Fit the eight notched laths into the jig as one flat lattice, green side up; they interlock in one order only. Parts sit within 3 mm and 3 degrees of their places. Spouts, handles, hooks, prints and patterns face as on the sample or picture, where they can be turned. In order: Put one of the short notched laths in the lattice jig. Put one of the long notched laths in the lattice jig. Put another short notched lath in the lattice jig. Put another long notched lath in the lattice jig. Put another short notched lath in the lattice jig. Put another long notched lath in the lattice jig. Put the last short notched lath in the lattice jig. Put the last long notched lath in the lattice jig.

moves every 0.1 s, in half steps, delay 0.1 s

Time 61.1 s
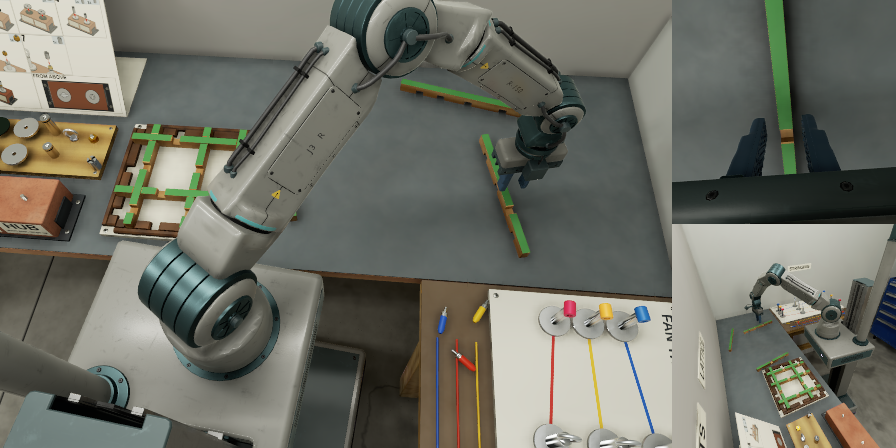C563 R576719376500600500599500515031e506607362

hold
hold
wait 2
R501512502
R499526503
R499540503
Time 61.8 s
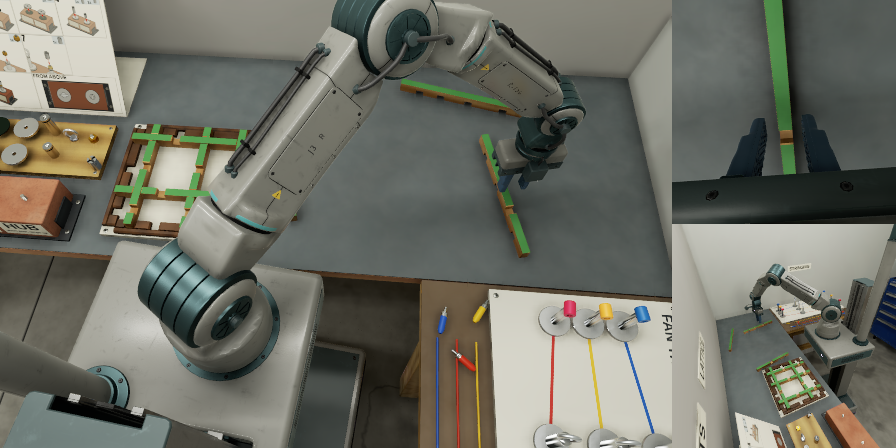C563 R576720377500600500599500515031e507608362

R498544501
R500540500e509526509
R500530500
R500516500
hold
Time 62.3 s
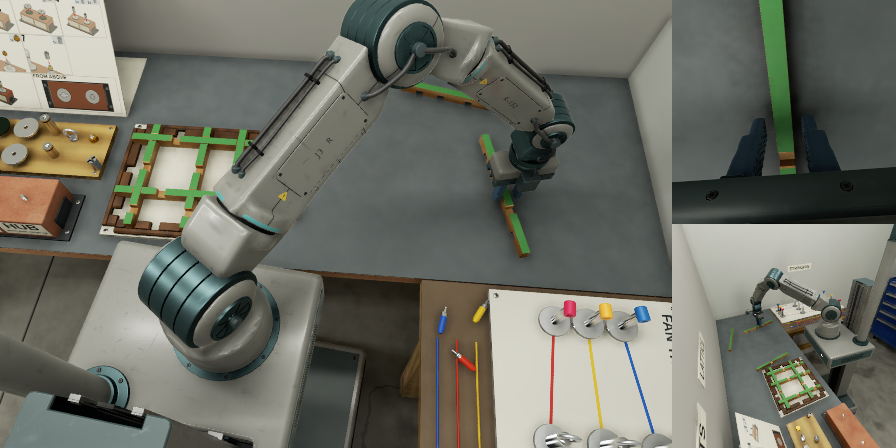C563 R576729377499600500599501515031e510614364

hold
hold
R500500500500500500469
hold
hold
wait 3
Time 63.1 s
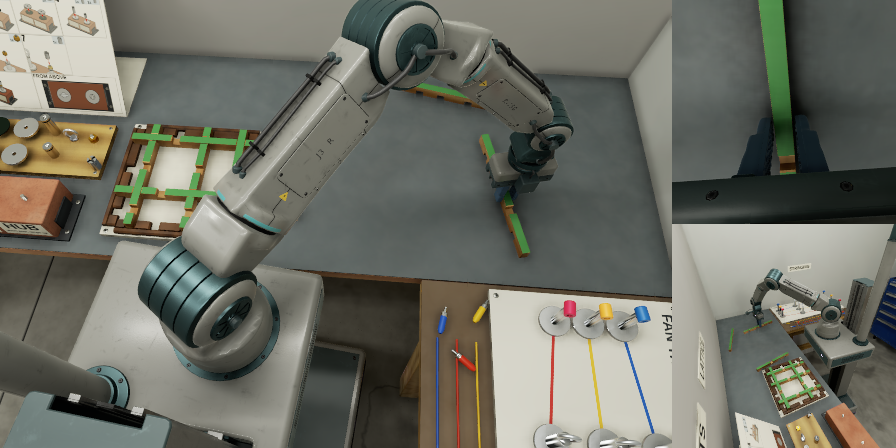C563 R576730377500600500599500515015e510614364

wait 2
R500498500
R500488500
R498474501
R493452505
R480436513500502500500
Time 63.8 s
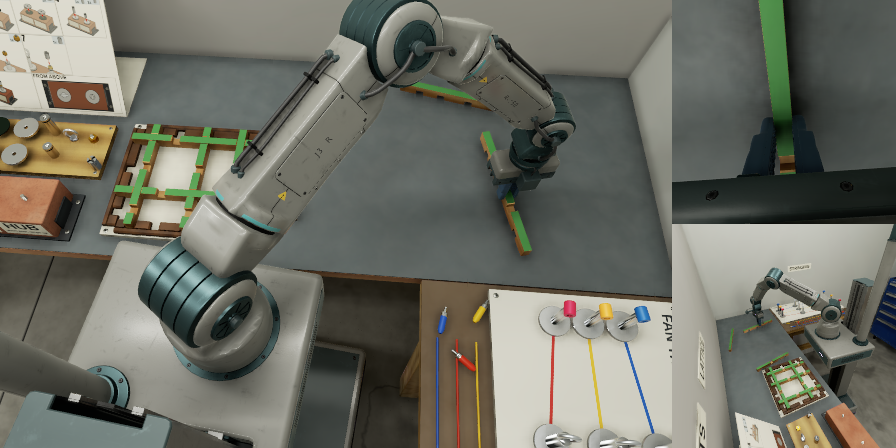C563 R576727377500600500599500515014e509613364

R449436538500506500500
R416450561500512500500e421454529
R391468575500522500500
R383482576500530500500
R382492570500536500500
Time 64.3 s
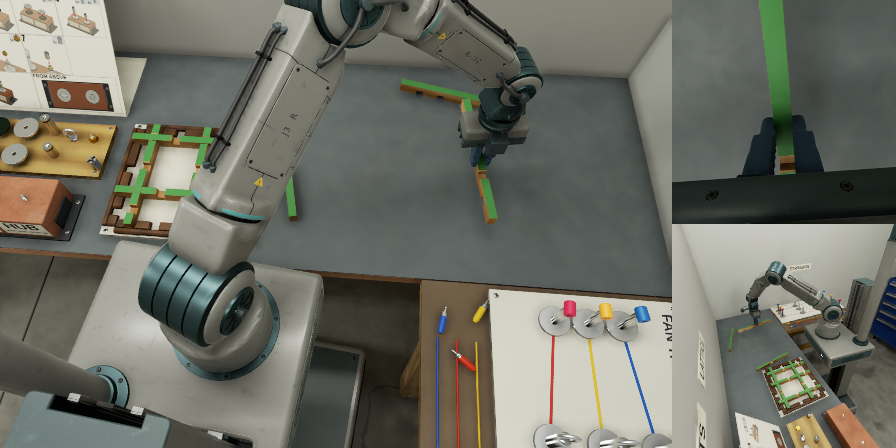C563 R558714390500600500600500503014e494602368

R379498562501538502500
R377500557501542502500e405486527
R376500551500542500500e399490525
R373500543498544501500e398488517
R370500533498544501500e402486506
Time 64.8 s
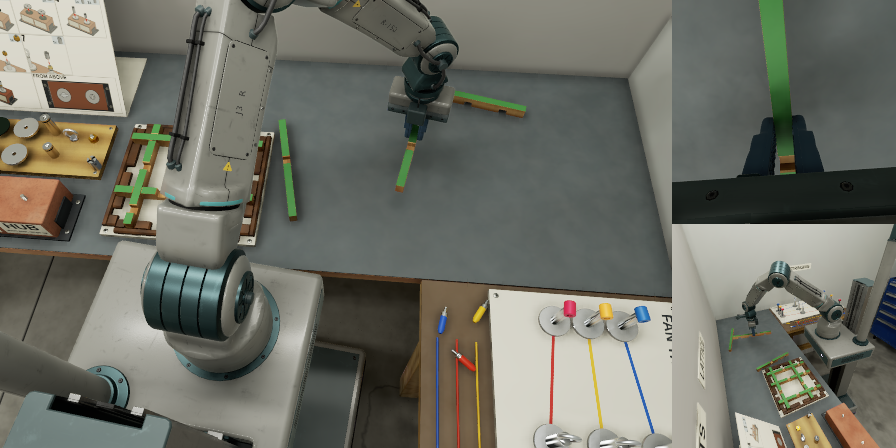C563 R527714404501600500595499469014e470597375

R371500525501544502500e402486500
R369500516501546502500
R368500508501546502500
R369500497500546500500
R370500488500546500500
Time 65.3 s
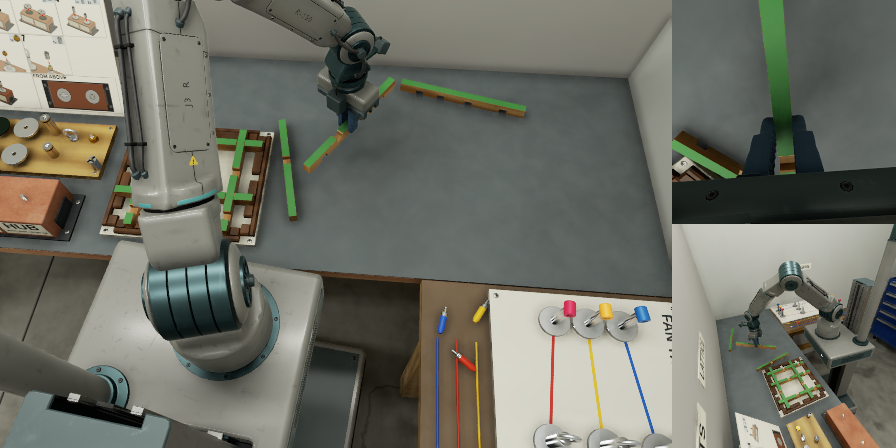C563 R494714409500600500575500434014e445593374

R370498479500546500500e402484462
R371500470501546502500e404486455
R373500460501546502500
R377500450498544501500
R379498444498542501500
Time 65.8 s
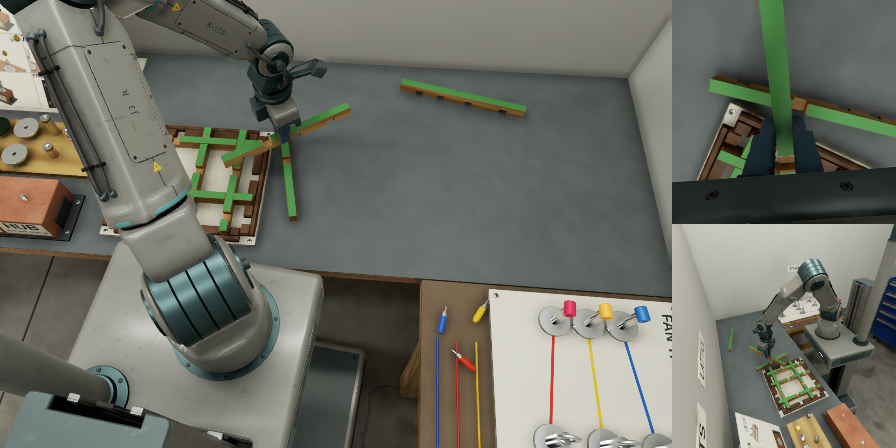C563 R462713402501600501543500410014e421589364

R382500436500542500500
R383500429500542500500
R387502423499542503500e434486415
R392502419499538503500
R400506417498530501500
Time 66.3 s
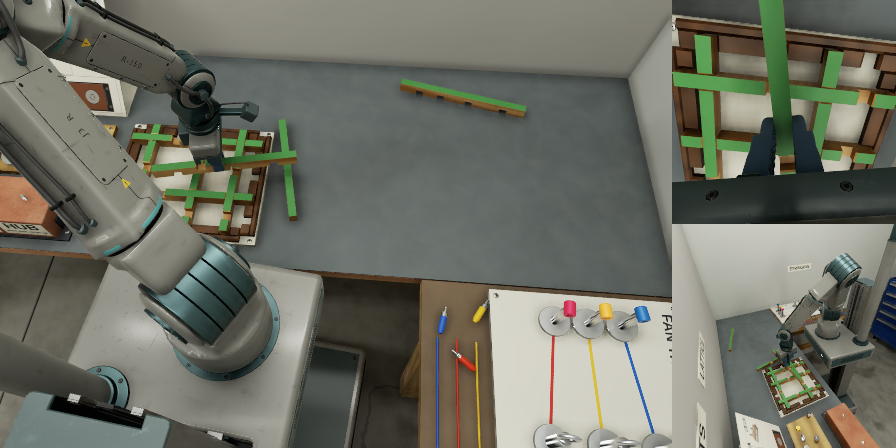C563 R432713384500600500507500400014e403584344

R410510420500522500500
R426516432500516500500
R444520448
R467520469498504501500
R483518481
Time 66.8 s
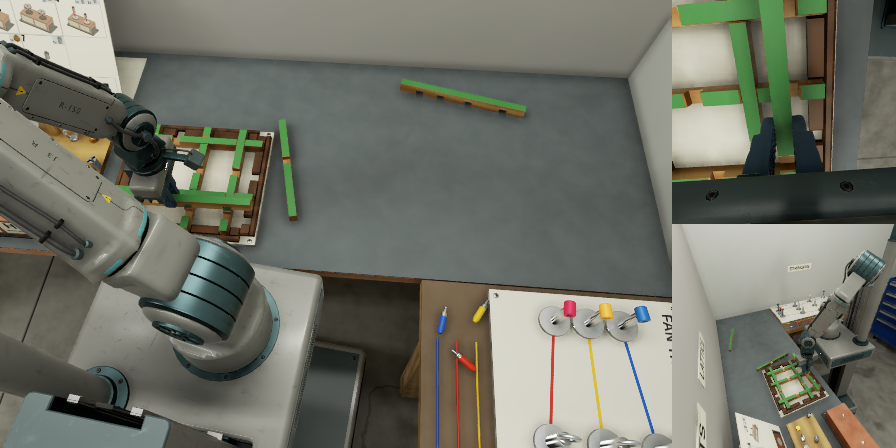C563 R413717367501600500492500400014e394582327

R495510493
hold
hold
R500500500
R501504502
R501508502
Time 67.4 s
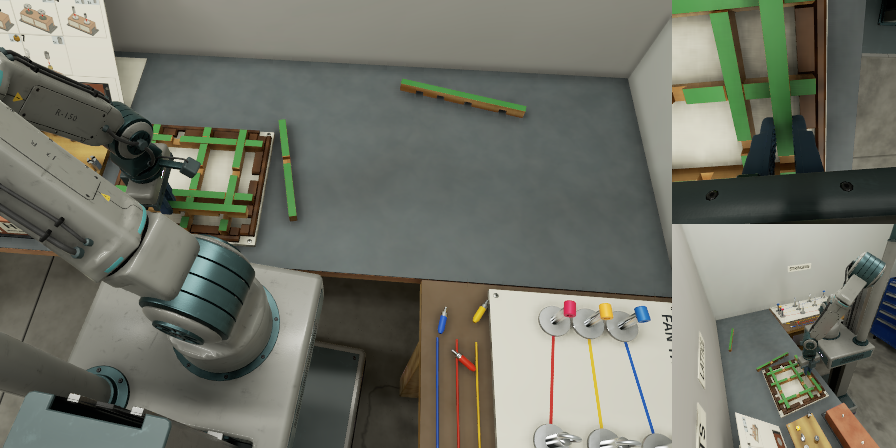C563 R412719366501600500492500400014e393583327

R501510502
R501512502e490510507
R500512500
R500512500
R500512500
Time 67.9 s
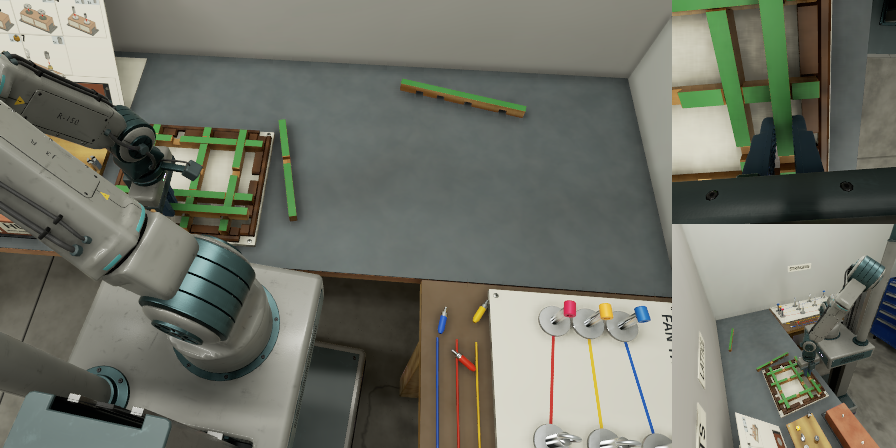C563 R412722366501600500492500400014e391586329

R502512499
R500512500
R500512500
R500512500
R500512500
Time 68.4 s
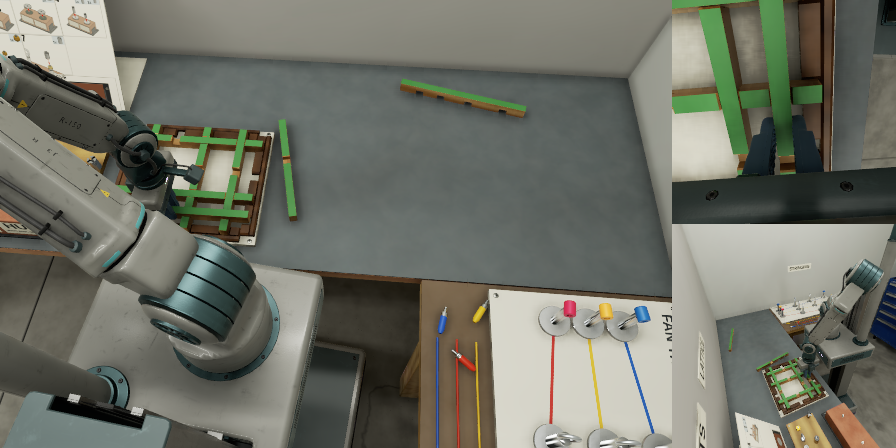C563 R412725366501600500492500400014e390588332

R500510500
hold
hold
R502500499500500500517
hold
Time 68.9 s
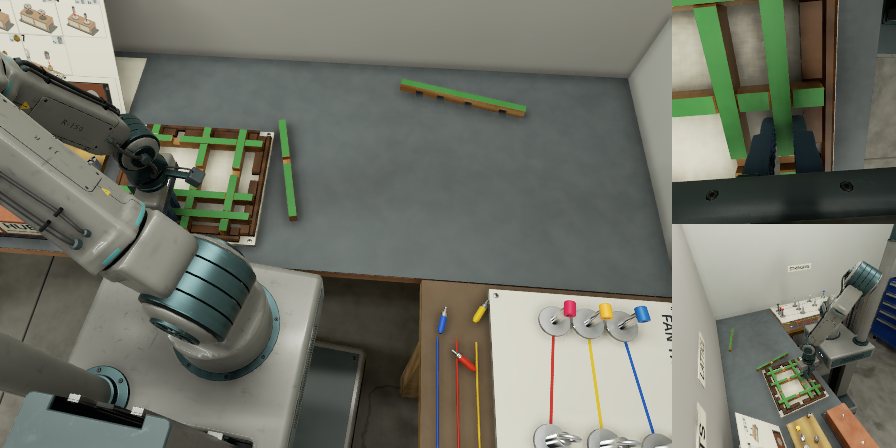C563 R412726366500600500492500400026e389589334

hold
R500500500
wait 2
R500490500
R503476501
R507458510500504500500
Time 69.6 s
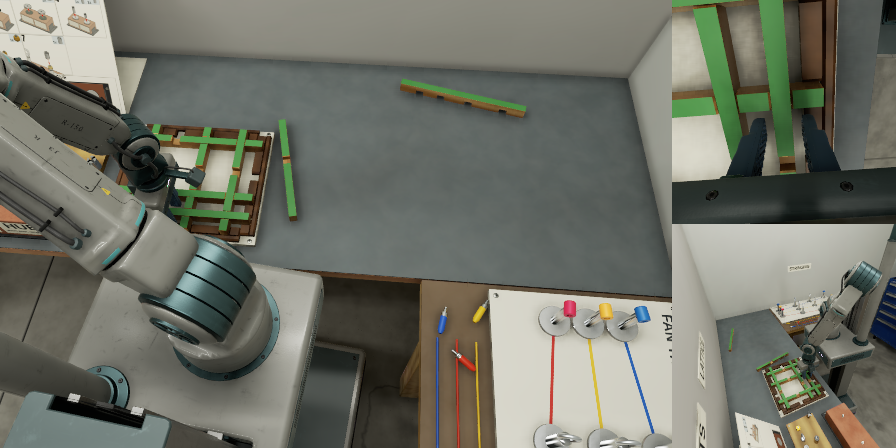C563 R412726366501600500492500400031e390589333

R517448523500508500500
R532454543500522500500
R547468558502536499500
R554482563502548499500e493518534
R556490558500552500500
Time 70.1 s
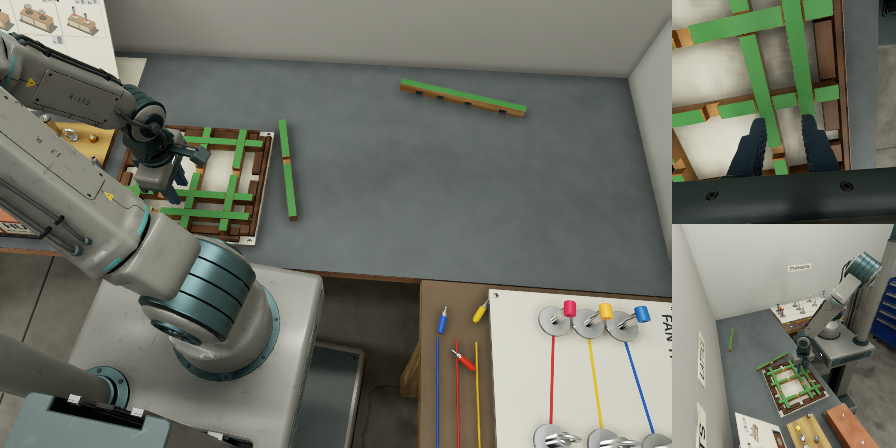C563 R418716374500600500477500403031e394584331

R558494551500554500500
R562498545500554500500
R565498539500554500500
R567500534500552500500
R569500526500552500500e508526547
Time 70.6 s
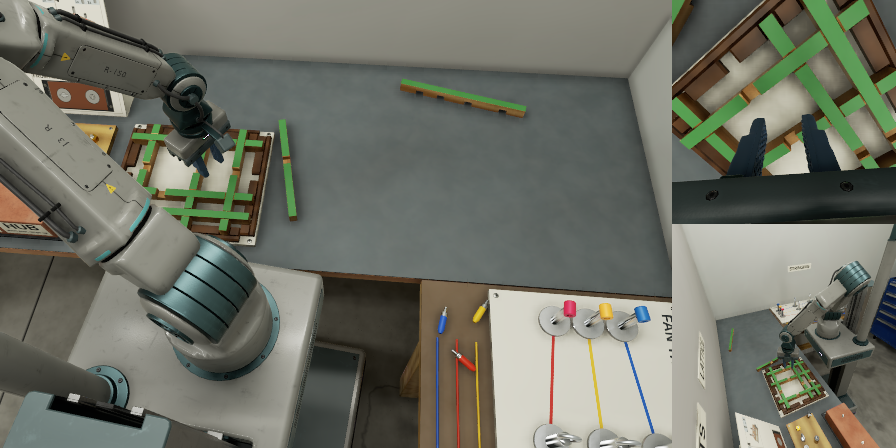C563 R433714386500600500436500423031e394589343

R571502523501552497500
R573504516502554499500
R575506511500552500500
R574508504500548500500
R571510501500544500500
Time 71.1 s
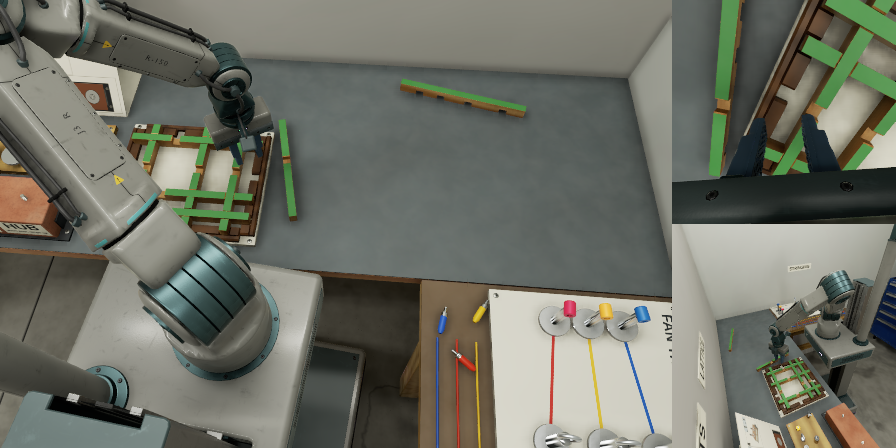C563 R453715392501600500407500464031e400596358

R563516498500534500500
R557520496500522500500e526526543
R538522496500512500500e516524532
R518518496e511516519
R505512498
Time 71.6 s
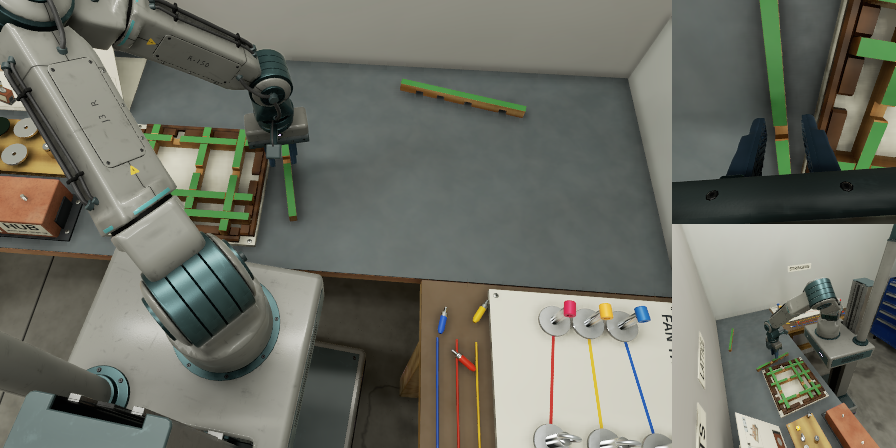C563 R466719391500600500401500486031e405601366

hold
hold
hold
R500512500
R501526502
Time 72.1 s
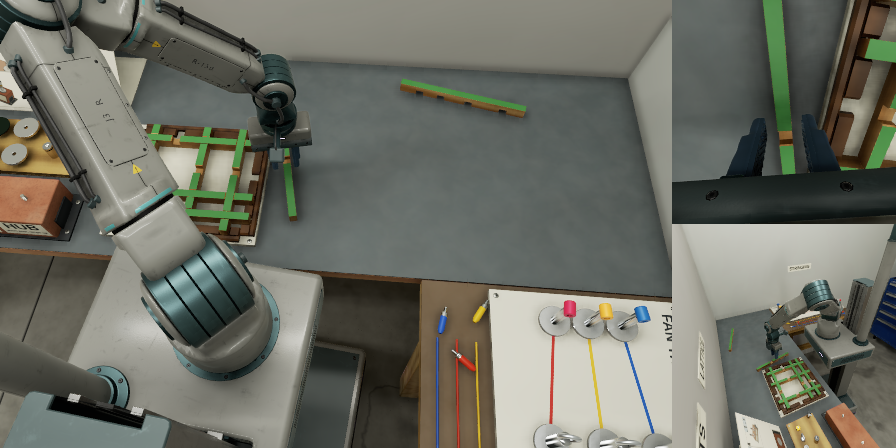C563 R467721391500600500401500486031e406602368

R501538502
R501542502
R500540500
R500530500
R500516500
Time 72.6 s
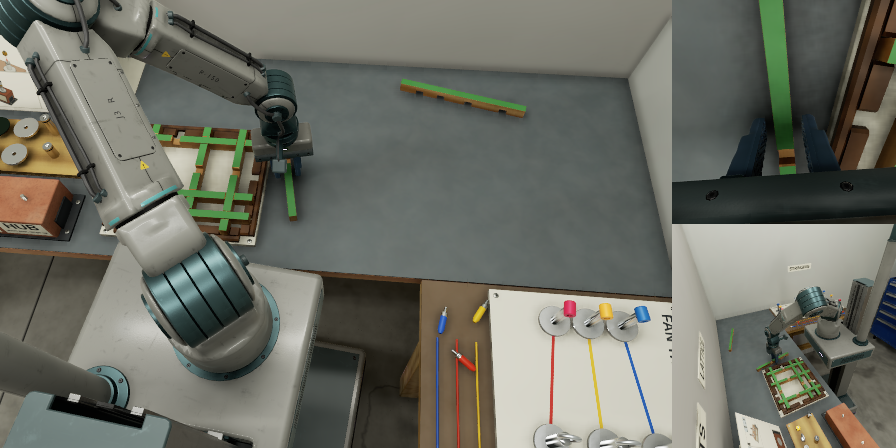C563 R467730391500600500401500486031e408608373

R500506500
hold
hold
hold
R500498500500500500469
hold
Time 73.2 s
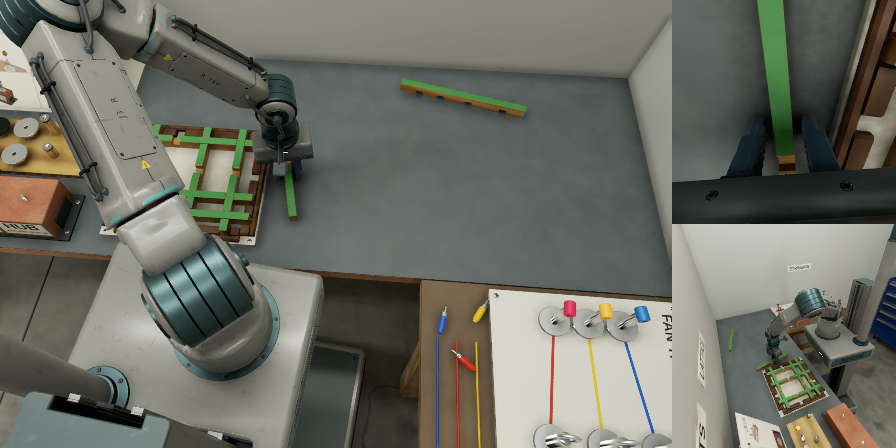C563 R467732391500600500401500486031e408609374

R500500500
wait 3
R500494500
R500484500
R497464499e488476479
R490440498e480462461
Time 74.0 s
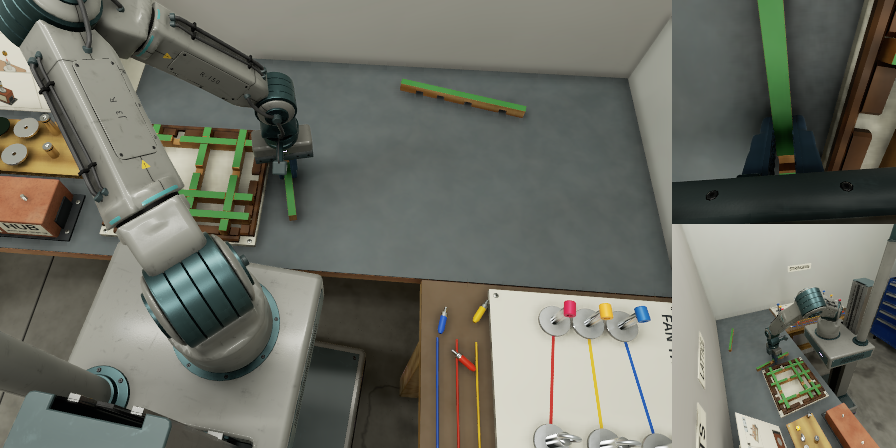C563 R467730391501600500401500486014e408608373

R461432496499504498500
R420440492499508498500
R383460488500512500500
R367478487500514500500e421482401
R363492487500516500500e420498404
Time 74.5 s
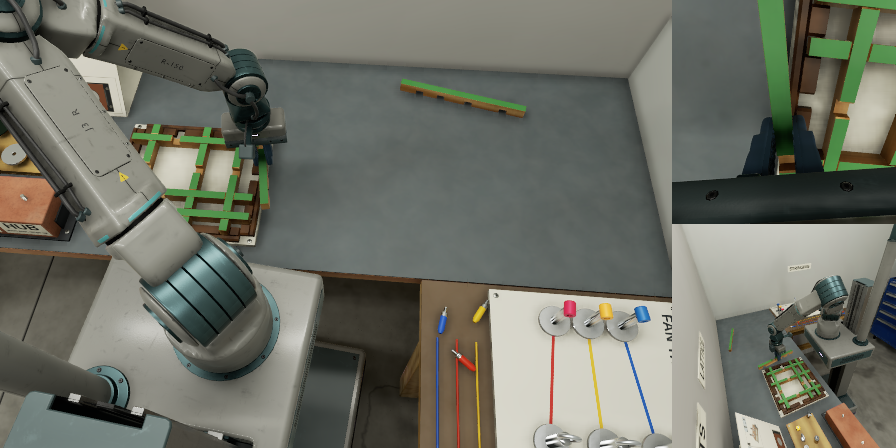C563 R452716390501600500400501491014e397598356

R360500486500516500500e428506407
R365504486501516502500e440510413
R376506487501514502500e451514423
R395512490501512502500e460518439
R413518492498508501500
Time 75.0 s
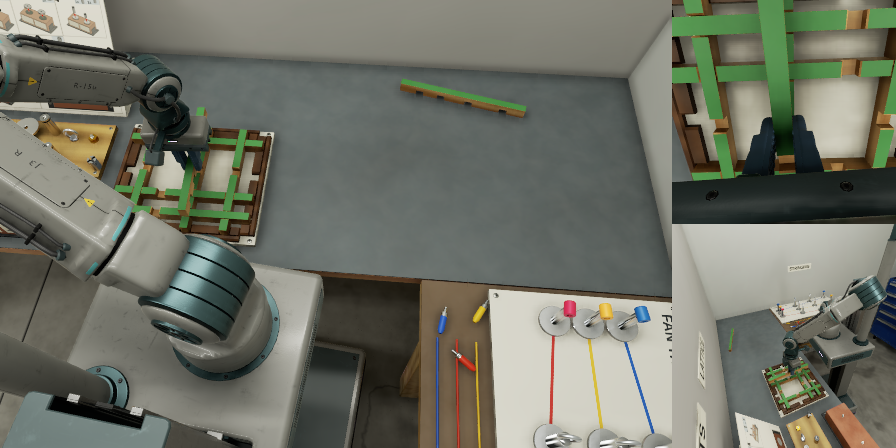C563 R419716387501600500400501505014e379599333

R440522494498506501500
R468522497
R487516499
R496508502
hold
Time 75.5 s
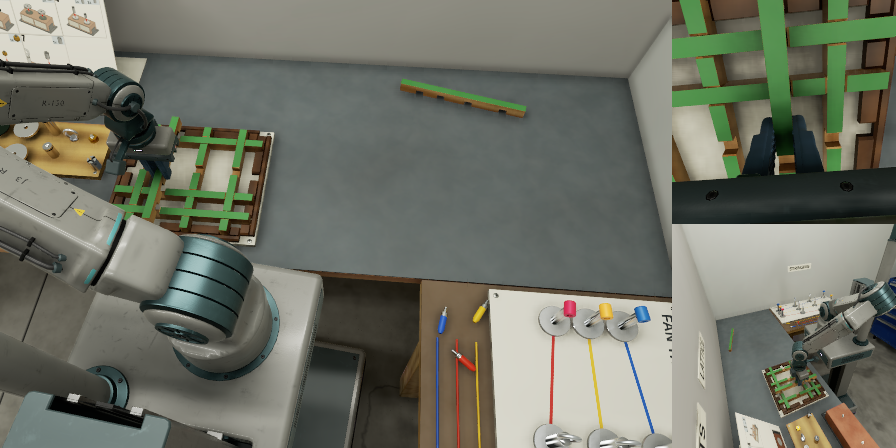C563 R405721385501600500400501509014e374603327

R502500499
hold
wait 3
R502504499503498501500
R502508499
R502510499
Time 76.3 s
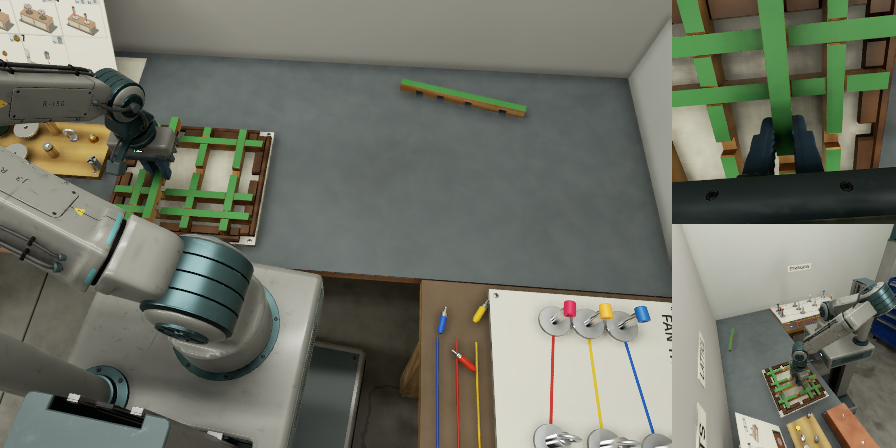C563 R405721385501600500400501509014e374603328

R501512502
R501512502
R500512500
R500512500
R500512500
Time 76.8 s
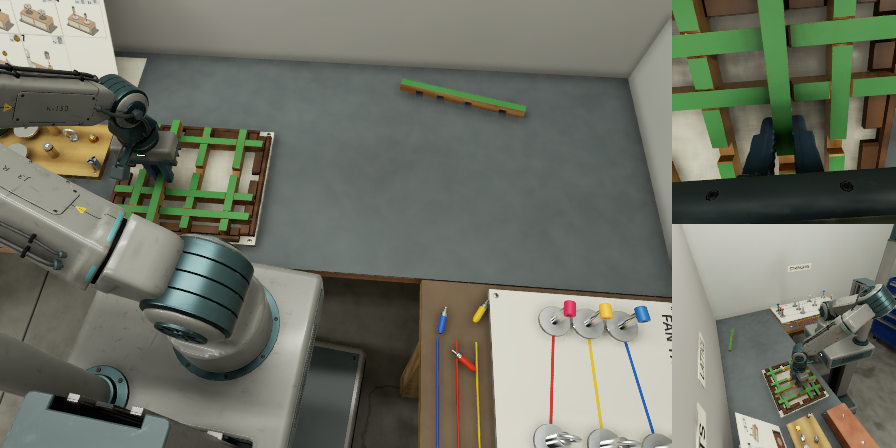C563 R405724385501600501400501508014e374605329

R500512500
R500512500
R502514499
R502512499
hold
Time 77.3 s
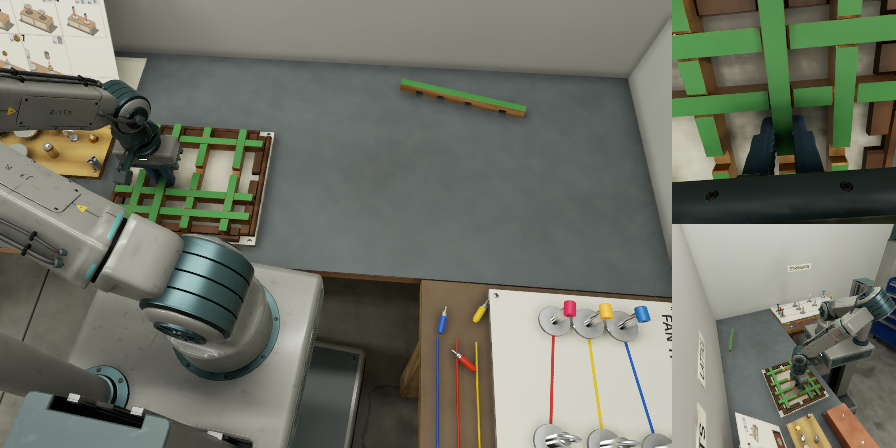C563 R405728385501600501400501508014e373607331

R500502500
hold
R500500500
hold
R500500500500500500517
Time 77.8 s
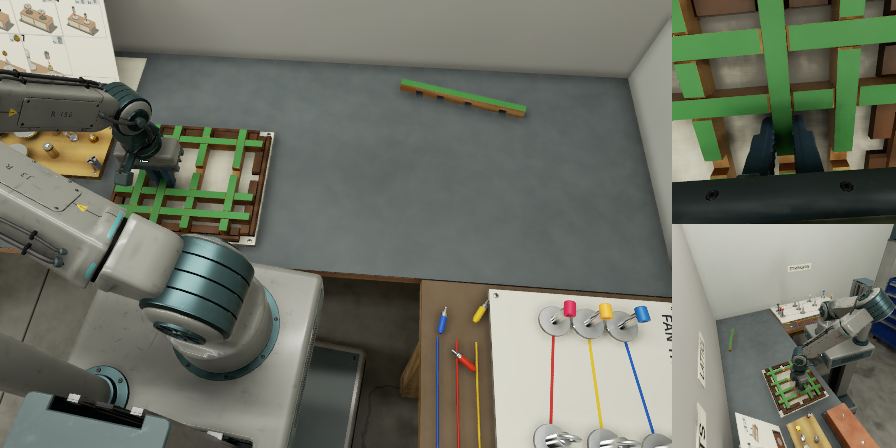C563 R405728385501600501400501508014e373608331

hold
hold
hold
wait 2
R501488502
R503474501e502488486
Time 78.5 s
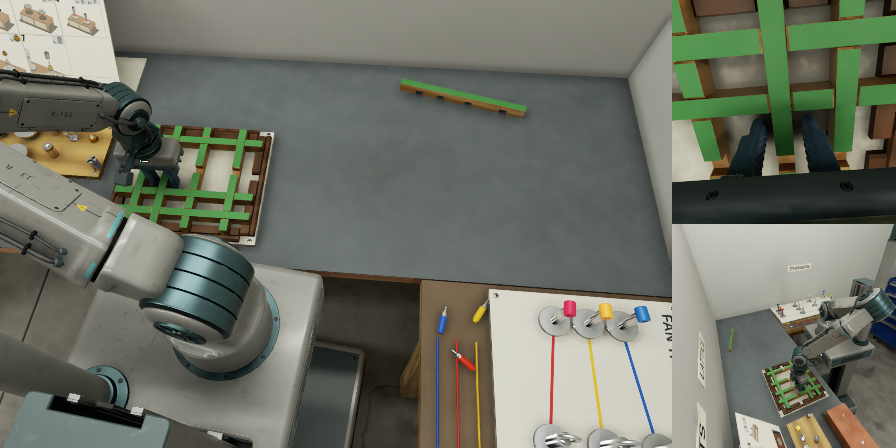C563 R405729385501600501400501508031e373608331

R512454503
R528440509500498500500
R562444525497492499500
R598458538496484500500
R620478548493474499500e548494588
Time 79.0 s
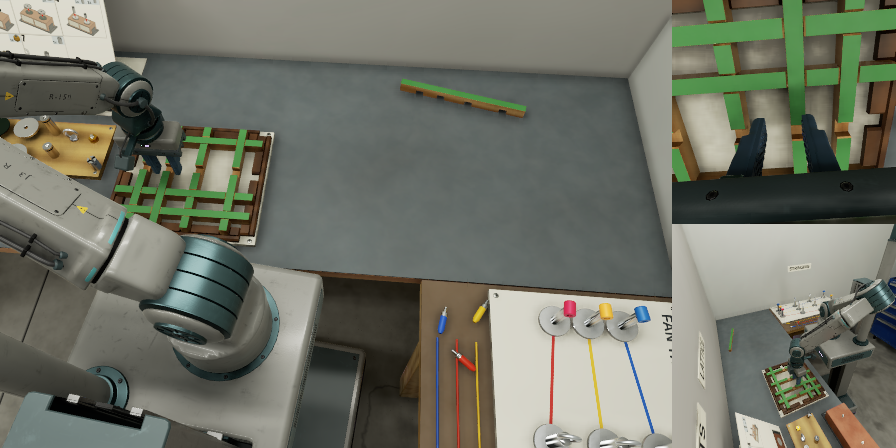C563 R411717388501600500400501506031e377601330

R627488551493468499500e553506599
R631496549492464497500
R631498549492464497500
R630500547491464495500
R629500548491464495500
